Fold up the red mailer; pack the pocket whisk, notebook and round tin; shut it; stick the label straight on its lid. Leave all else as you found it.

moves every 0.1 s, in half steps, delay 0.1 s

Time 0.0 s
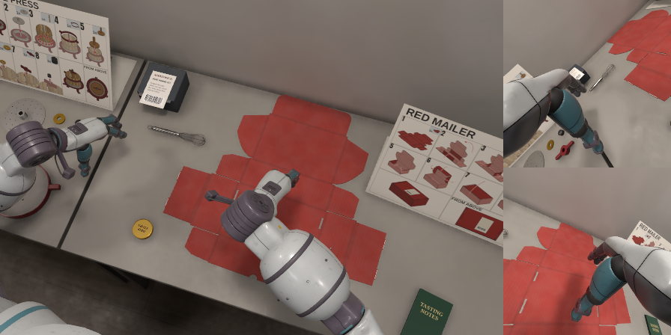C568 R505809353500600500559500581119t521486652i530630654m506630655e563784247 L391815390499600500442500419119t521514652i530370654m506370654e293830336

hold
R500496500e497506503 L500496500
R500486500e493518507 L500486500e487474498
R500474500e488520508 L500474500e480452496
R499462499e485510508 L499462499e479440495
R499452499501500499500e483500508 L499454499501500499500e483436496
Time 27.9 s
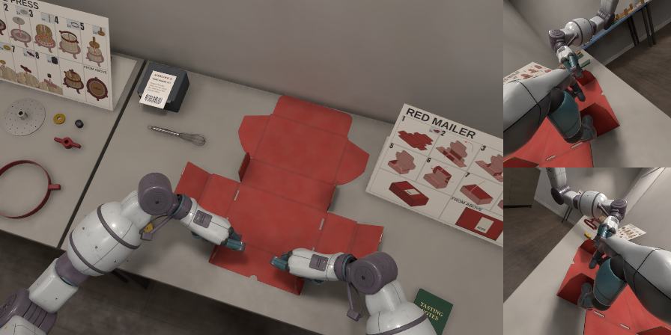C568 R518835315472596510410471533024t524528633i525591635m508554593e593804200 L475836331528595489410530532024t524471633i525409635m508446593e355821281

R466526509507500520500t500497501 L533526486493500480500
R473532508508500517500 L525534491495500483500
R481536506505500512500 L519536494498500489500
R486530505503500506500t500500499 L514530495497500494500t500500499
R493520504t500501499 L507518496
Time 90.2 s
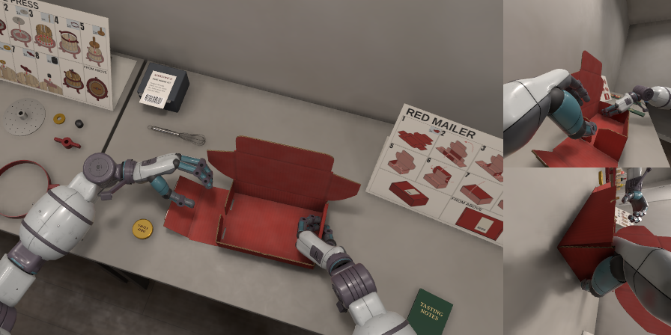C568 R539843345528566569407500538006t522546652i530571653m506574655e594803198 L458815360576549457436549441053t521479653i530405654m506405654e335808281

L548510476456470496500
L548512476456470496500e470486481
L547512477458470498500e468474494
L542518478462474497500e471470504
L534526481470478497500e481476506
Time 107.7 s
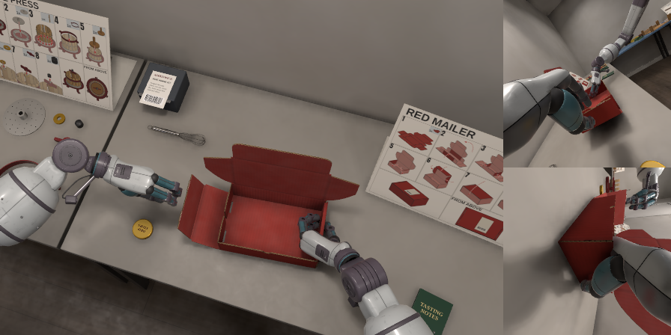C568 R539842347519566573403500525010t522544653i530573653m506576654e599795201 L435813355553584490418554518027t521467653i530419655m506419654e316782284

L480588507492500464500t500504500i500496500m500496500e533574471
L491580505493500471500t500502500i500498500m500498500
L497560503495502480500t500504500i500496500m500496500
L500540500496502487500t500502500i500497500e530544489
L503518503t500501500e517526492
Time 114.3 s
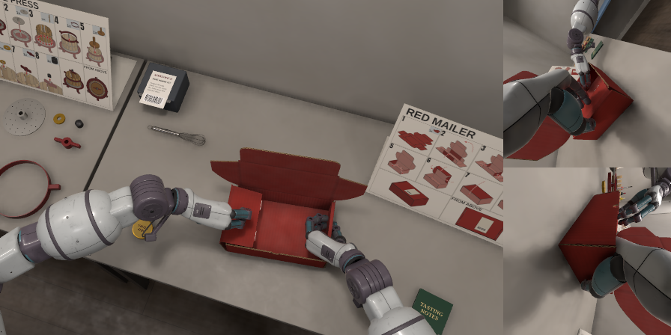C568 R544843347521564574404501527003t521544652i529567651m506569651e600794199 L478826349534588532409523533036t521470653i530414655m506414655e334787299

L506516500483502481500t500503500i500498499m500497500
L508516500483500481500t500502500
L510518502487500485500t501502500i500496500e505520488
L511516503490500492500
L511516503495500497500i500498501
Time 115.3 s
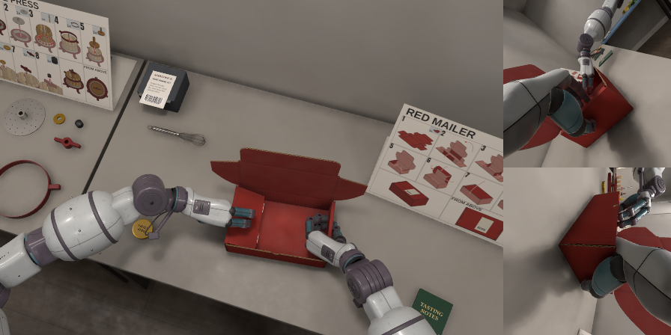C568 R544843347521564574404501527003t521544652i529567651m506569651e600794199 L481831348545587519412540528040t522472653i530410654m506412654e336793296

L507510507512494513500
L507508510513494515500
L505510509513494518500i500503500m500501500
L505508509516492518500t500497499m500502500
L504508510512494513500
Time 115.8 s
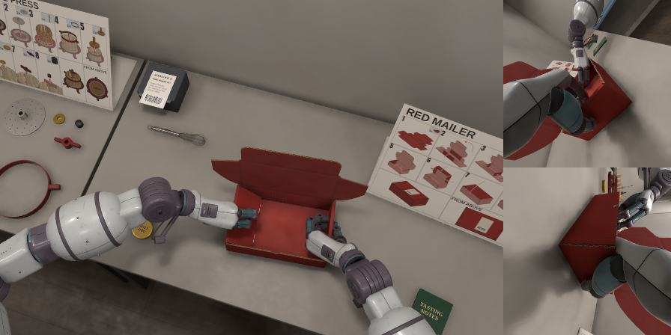C568 R544843347522564573404502527003t521544652i529567651m506569651e600794199 L482833350532590531407524527036t522469653i530413654m506413654e337789300

L503506506507498507500t500497499i500503499m500502500
Lt499496500
L503504503t499496500i500504500m500502500
Lt499495499i500504500
L504508507510498502500t500493499i500505500m500502500
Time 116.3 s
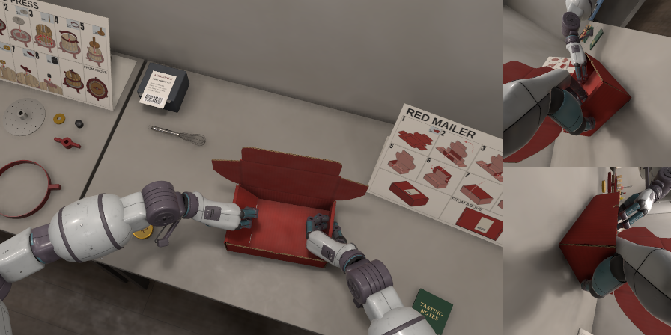C568 R544843347522564573404501527003t521544652i529567651m506569651e600794199 L481833351527589536405519526031t522467653i530415654m506416654e338789301

L505516517527492506500t500492499i500506499m500503500
L506522522541490506500t500492499i500506499
L506522524546490507500t499492498i500507498m500504499
L506522524545490508500t499491498i499507498m500504499
L506522524544490507500t499492498
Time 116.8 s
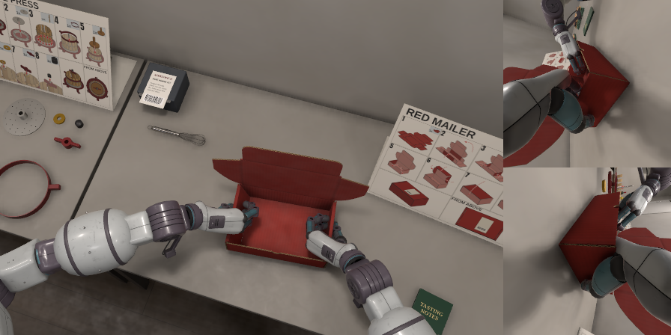C568 R544843347522564573404502528003t521544652i529567651m506569651e600794199 L482836356520576562403507523019t522460652i530421653m506420653e339794297

L503520521535492506500t500492498i500506499m500502500
L501520516521494505500t500491498i500508499m500502500
L498518513510496502500t500491498i500511498m500503500
L495520512t500490497i500512497m500504499
L495524512t500489497i500513497
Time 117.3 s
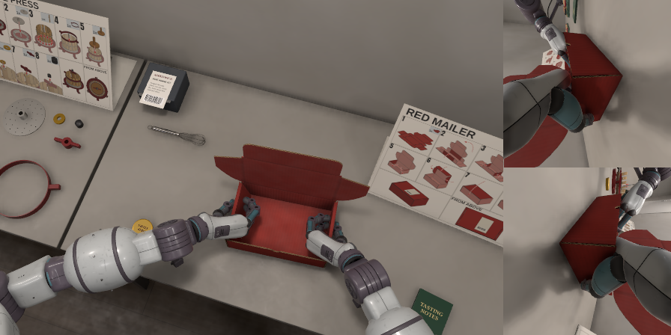C568 R545842347525563573404505528003t522544653i529567651m506568651e599795199 L482838359516562577402502519016t522458652i529420654m506423653e341804290

L494526514t501488496
L492526512t502486495i500511497
L492524512t502485495i500512497
Lt503484495i500513497
L492522512
Lt503483494i501514496m500505498
hold
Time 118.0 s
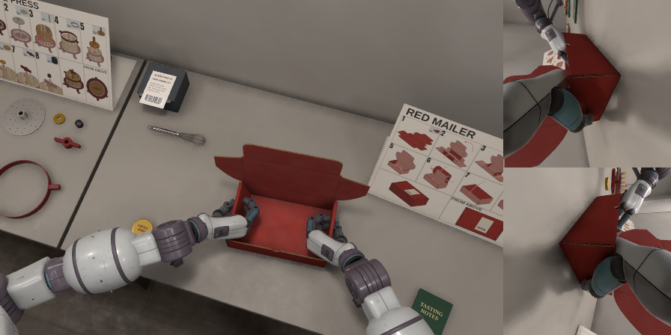C568 R545843347525564573404505529003t521544653i529567651m506568651e599795200 L482838359516561577402502519015t521456651i529419654m506422653e341805290

Lt503482494i500516496m501506498
Lt503481493
L494526514t503480493i500517496m501507498
L494534514
L494542514t503479492i501518495m500507497
L494550514t504478491i501519494
L492558512
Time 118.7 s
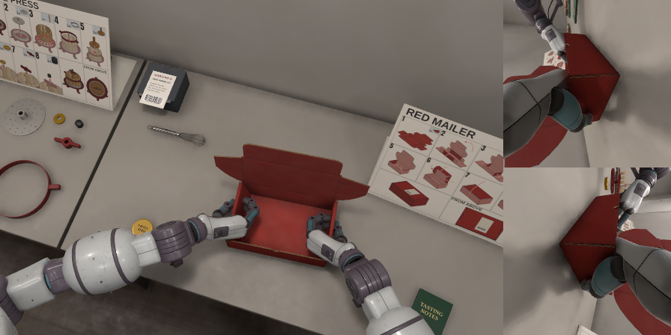C568 R545843347525564573404504529004t521544653i529567651m506568651e599795200 L482838359517560578402503519015t520456651i529419654m506422653e341805289

L492564512497498508500t505476490i501520494m501508497
L494568514
L492572515t508475490i501522493
L492570515
Lt510472490i501523493m501510497
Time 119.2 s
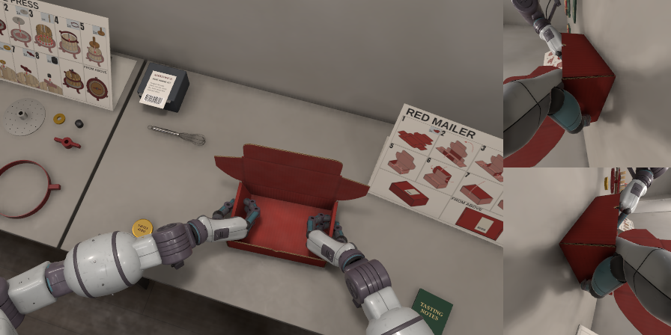C568 R545843347525564573404504529004t521544653i529567651m506568651e599795200 L482840359517560578402504519016t515456650i529418654m505422653e341806288

hold
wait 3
L492556518
L495546521498502510500
L497536524498504510500
L499526525
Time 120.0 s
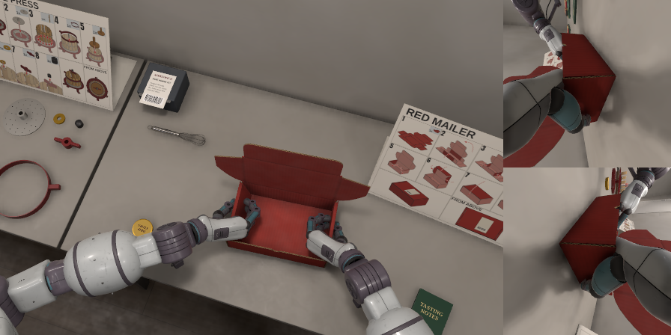C568 R545842347525563573404505529004t521543653i529567651m506568651e599795200 L482840359518560578402503520016t515456650i529418654m506422653e341806288

L501518526497502508500
L501510526
L503506521498502504500
L504504513t507475489i499515494m500509497
L502502509i499516494
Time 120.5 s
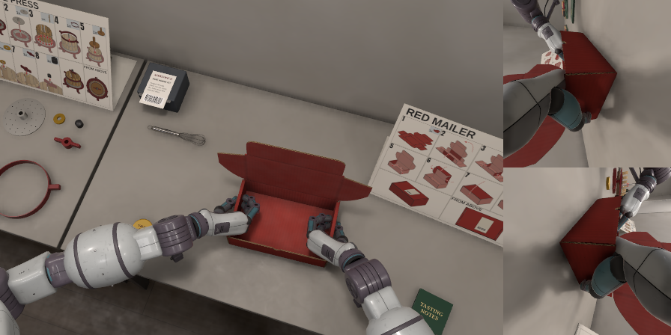C568 R546842347526563573404506529004t522542653i529565651m506567650e599796199 L483839362517561577402501522004t519451649i530428652m506426652e341803292

L501502507t506474489m500510497
hold
hold
hold
hold
L500508508
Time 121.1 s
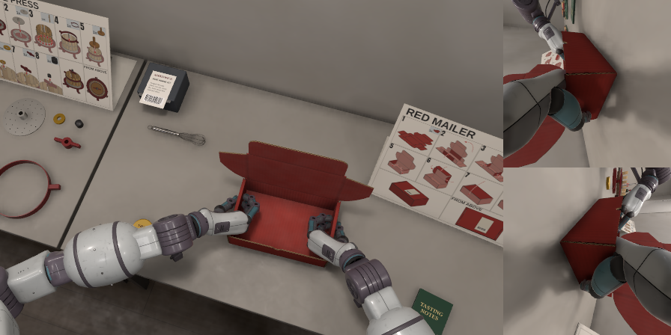C568 R546842347526563573404506529003t522542653i529566651m506567650e599795199 L483838362517562577402500522003t518450649i530427652m506426653e341802293

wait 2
L500514508
L500520508
L500522508
L501522510
L501526510
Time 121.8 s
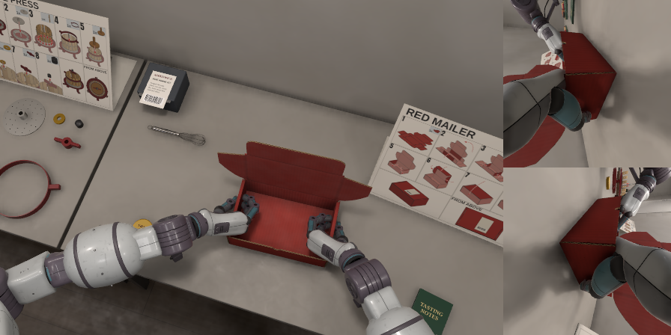C568 R546842347526563573404506529004t522542653i529565651m506567650e599796199 L482840361518561577402500522003t518450649i530427652m506426653e341802292

L501530510
L501530510
Lt506481493i500513496m501507498
Lt502493498i500504499m500502499
Lt501500500i500499500m500499500
L502530514500504503500t501500500
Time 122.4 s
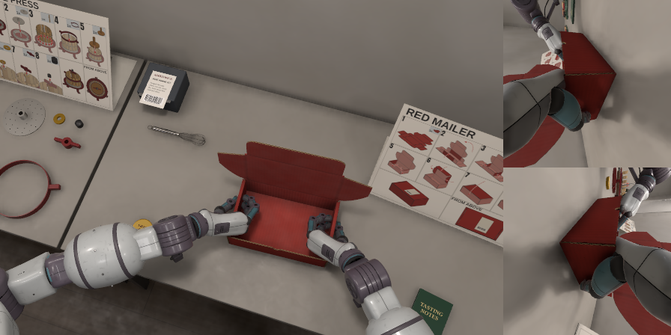C568 R546842347526563573404506529004t522542653i529565651m506567650e599796200 L483840361518562577402501522004t517451650i530427653m506426653e341803292

L505528520
L506528524506504500500
L506530524506506500500m500501500
L503532521t500495498i500501500
L502538520t501494498i500502500
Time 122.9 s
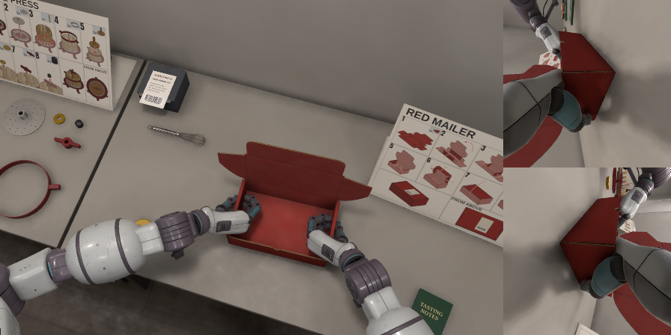C568 R546842347526563573404506529004t522542653i529565651m506567650e599796200 L484842362519564575403500524009t517456651i530426653m506425653e342801295

L500542518t501493498i500502500
L500546518t502491498i500503500
L499550520t502490497
L499552520t507503502i500494502m500497502
L499552520t507501501i500496501m500498501
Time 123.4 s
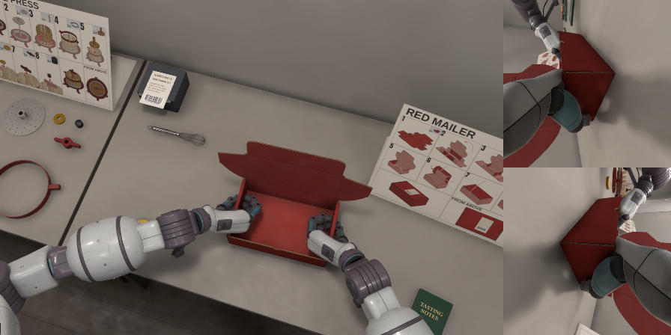C568 R546842347526563573405506529004t522542653i529565651m506566650e599796200 L484843362518566573403500524008t515456651i530429653m506426653e343800296

Lt507497500i500499500m501500500
Lt503502501i500498500m500499500
Lt503502502i500498501
Li501497502
hold
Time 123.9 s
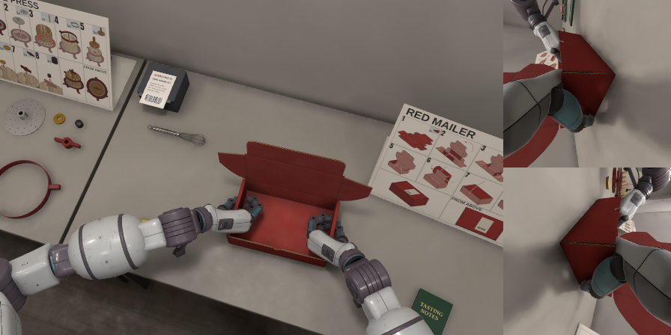C568 R546842347526563573404506529004t522542653i529565651m506567650e599796200 L485844362518568571403499525016t521461653i529425654m506424654e344799297

Lt499500499i501496501
Li501495501
R487522498t503528490i500491496 Li501494501
R487518498t501510497i500497499m500499500 L495540521t500503500i501490501m500496500
R487512498t500500499i500501500m500501500 L495534521t500507500i501485501m500492500
R487510498t500500499 L495530521t500507500i500483501
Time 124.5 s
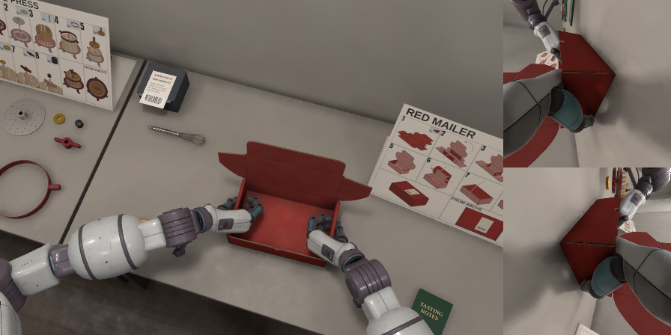C568 R546842347526563573404505529005t522541653i529565651m506566650e599796200 L485843362518568571403499524018t521462653i530424654m506423654e344799297

R489508497t500501500i500501500m500502500 L495524518i500487501
R493504498t500503499i500502500m500502500 L495520518
R493504498t500502499i500504500m500504500 L493514517i500504500
R496502498t499499499i500510502m500509502 L494510514i500507499
R496500498t498497499i500515503m500514503 L495506512i500507499
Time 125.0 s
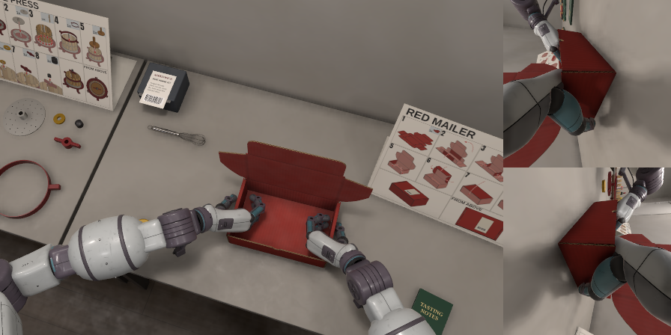C568 R544842347522562575404501527014t523534654i529568651m506569650e600794199 L485842363518565574403499524037t521469653i530408655m506416654e343800296

R497498497t498497499i501514503m500512504 L495502510
R497494497t498498499 L495494507
R498480491m500503501 L496480498
R497464484t500501500 L495464488
R494452478497498503500m500501500 L494452478497502500500
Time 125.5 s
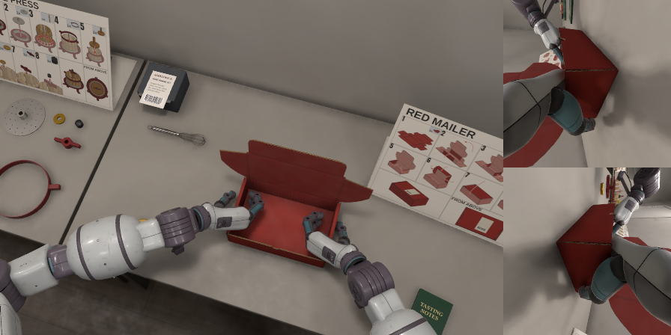C568 R544839347520561577403500525034t521530653i530584654m506584654e601793197 L484839365519562576403499525034t521469653i530415654m506416654e342800296

R492448473490498504500m500501500 L493448474490500501500m500499500
R493444466478500506500 L493444468479500503500
R494444460468500507500t500498500i500503500m500503500 L491446460468500507500t500503500i500498500m500497500
R504448453464502508500t500494500i500506500m500506500 L480446459461496508500t500504500i500497500m500496500
R518456446467502508500t500498500i500502500m500502500 L461454463460492506500t500503500m500498500
